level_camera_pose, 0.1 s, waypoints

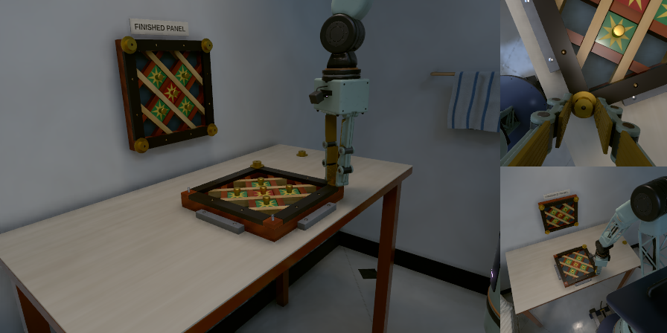R 215 290 864, 0 100 0, -35 0 94, 36. Base. Camera 359, -1 29 96, 100 3 0
R554573466500600500465500594036 B500500500

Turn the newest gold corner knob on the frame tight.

R554573466500600500465500594000
